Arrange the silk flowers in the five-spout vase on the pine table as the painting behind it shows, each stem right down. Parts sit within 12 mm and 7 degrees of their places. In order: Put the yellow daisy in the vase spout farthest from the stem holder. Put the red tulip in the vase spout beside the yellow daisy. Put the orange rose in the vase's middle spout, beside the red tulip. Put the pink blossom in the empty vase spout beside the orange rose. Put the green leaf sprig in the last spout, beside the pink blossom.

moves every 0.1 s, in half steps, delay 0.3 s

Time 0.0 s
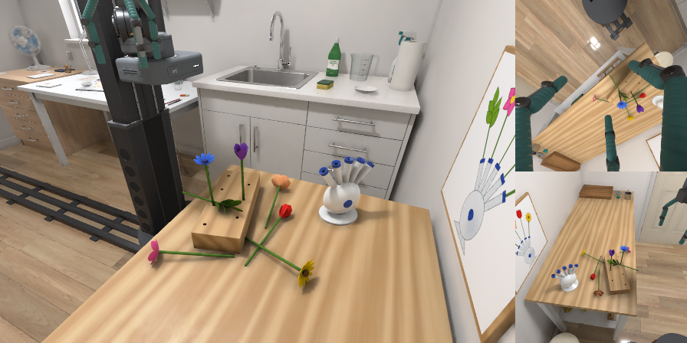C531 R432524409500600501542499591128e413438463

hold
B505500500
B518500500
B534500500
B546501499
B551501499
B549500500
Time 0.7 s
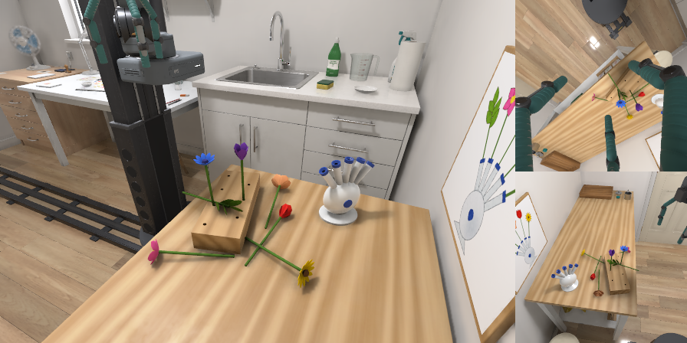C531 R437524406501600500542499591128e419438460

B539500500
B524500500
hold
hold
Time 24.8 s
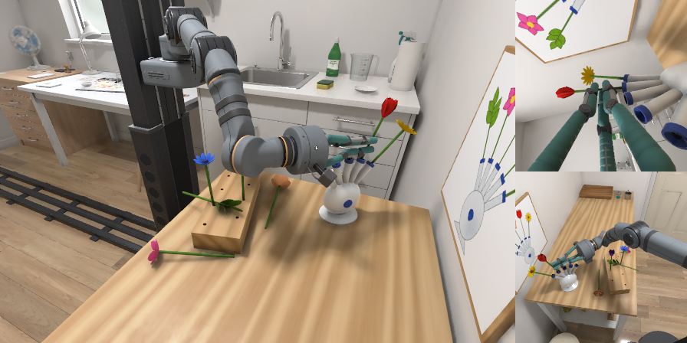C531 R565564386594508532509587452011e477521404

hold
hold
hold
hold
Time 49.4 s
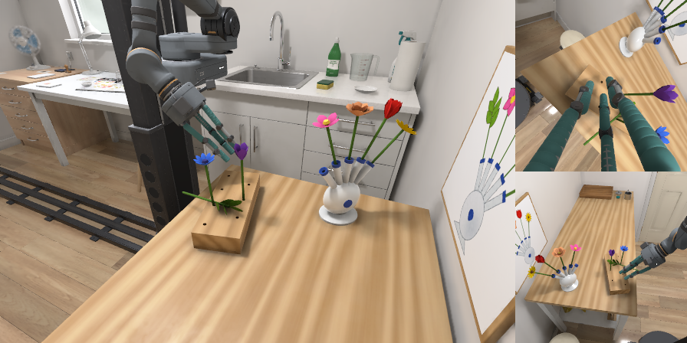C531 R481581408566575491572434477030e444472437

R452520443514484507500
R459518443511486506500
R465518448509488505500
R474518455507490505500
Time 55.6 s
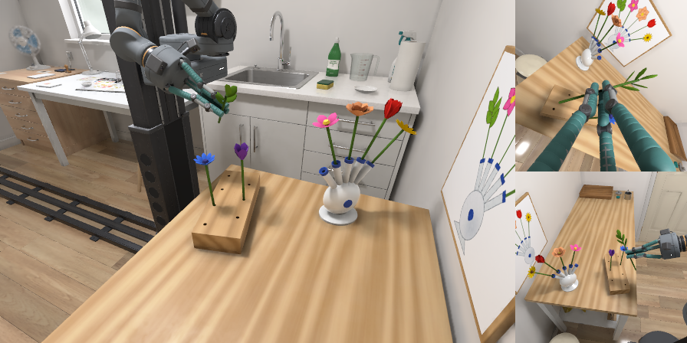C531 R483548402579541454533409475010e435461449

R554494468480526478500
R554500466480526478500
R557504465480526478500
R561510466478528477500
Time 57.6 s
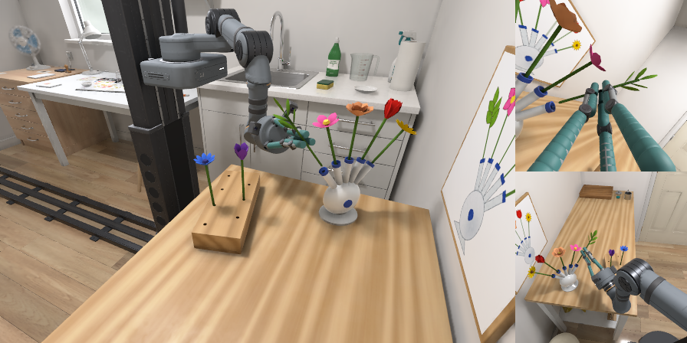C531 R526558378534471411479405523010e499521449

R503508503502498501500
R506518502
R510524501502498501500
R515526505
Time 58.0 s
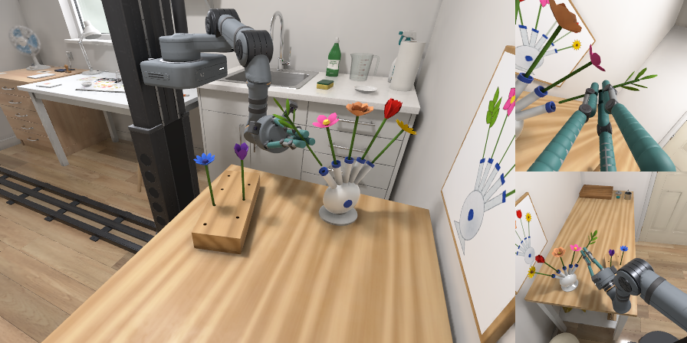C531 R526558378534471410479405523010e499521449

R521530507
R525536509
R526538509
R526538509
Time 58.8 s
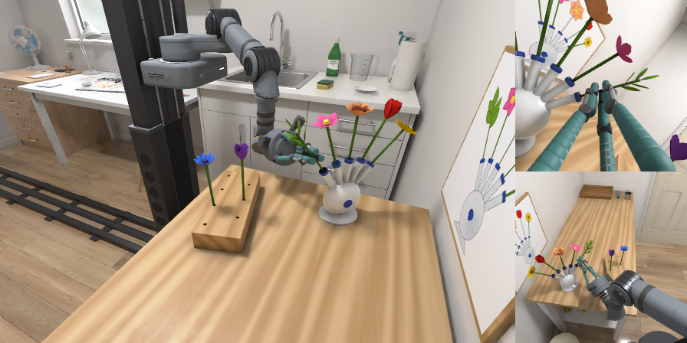C531 R534572380535472411479405522010e506534452

hold
R504504499
R507508498
R507508498
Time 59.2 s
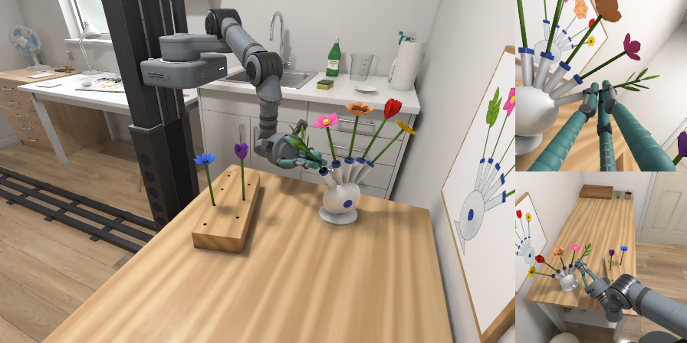C531 R535573380535473411480404521010e507535452

hold
R506506502
hold
hold
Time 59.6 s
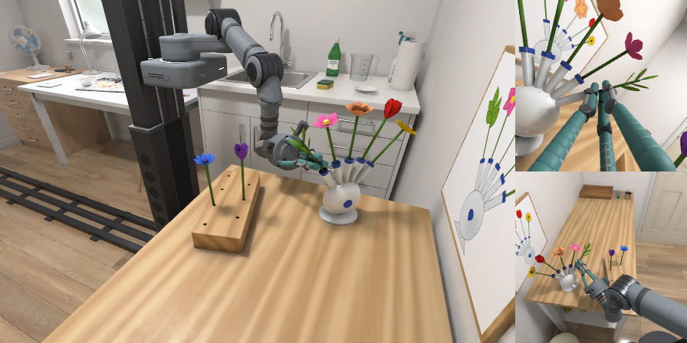C531 R536574380535472410479405522010e507536452

R502504501
R498502499
R498500499
R498500499500500500508
hold
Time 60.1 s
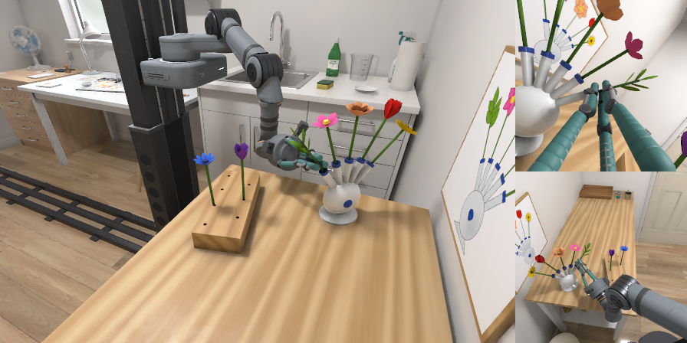C531 R536574380535472410479405521010e507536452

hold
R500498500
R497498503
R489502519
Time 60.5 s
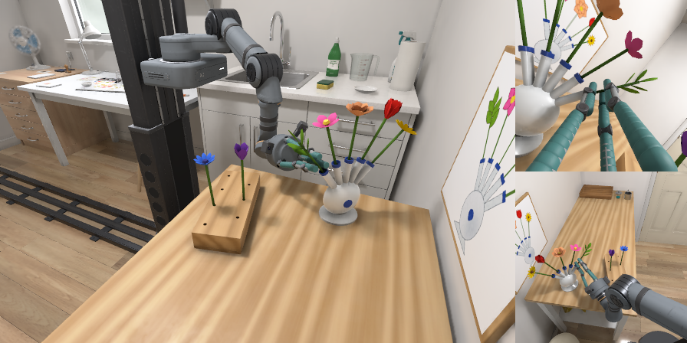C531 R535574380535472411479405521018e507536452

R477504541
R465506564
R453506579500500500527
R454506577
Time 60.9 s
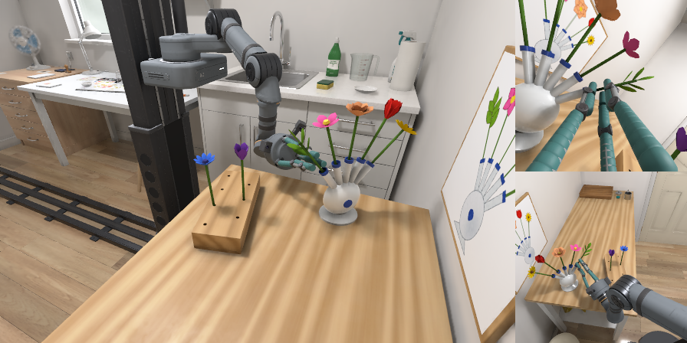C531 R533574384535473410479404521018e505535454

R460506566
R473504546
R484502526e467508556
R494502511
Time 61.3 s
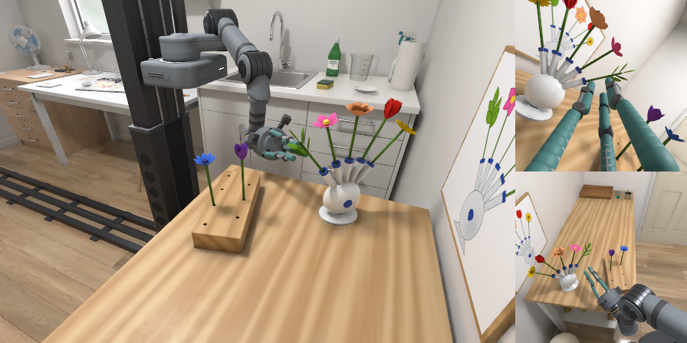C531 R524575400536473410480404520034e498536465

R494500504
hold
hold
hold
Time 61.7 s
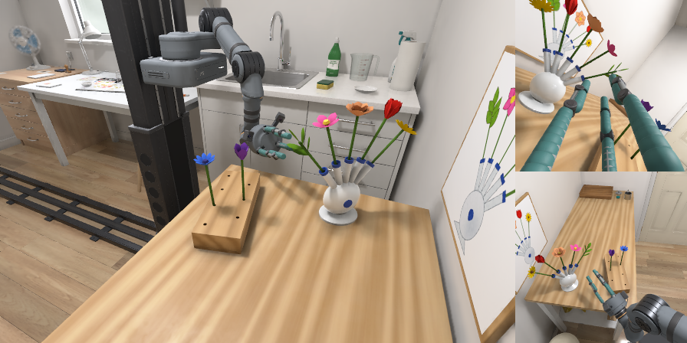C531 R521576404535473411479404521045e494537473

hold
R499500502
hold
hold
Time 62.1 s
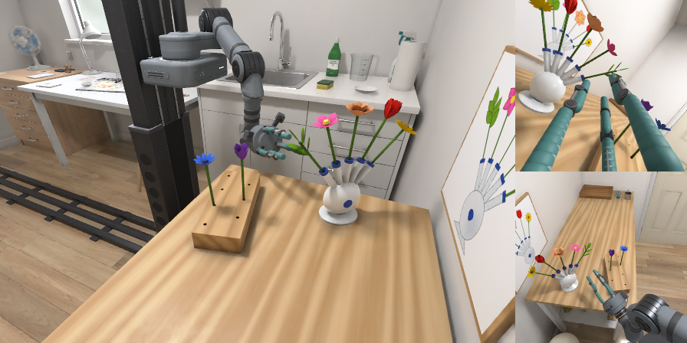C531 R522576404535473410479404521045e494537473

hold
hold
hold
hold
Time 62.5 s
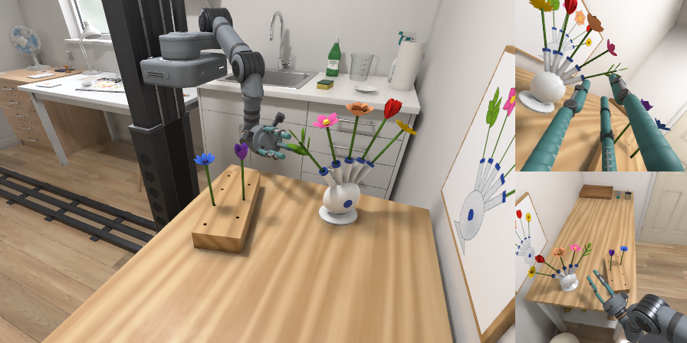C531 R522576404535473410479404521045e494537473

hold
hold
hold
hold
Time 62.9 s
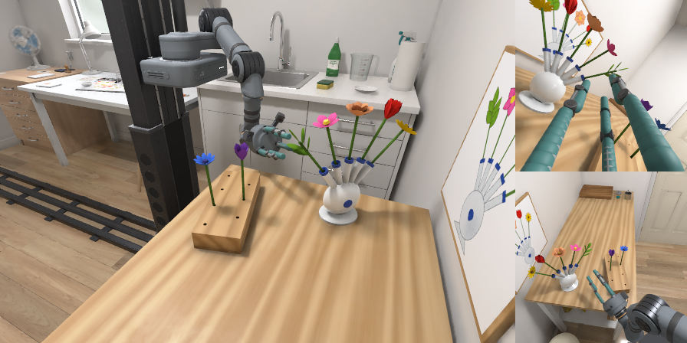C531 R522576404535473410479404521045e494537473

done
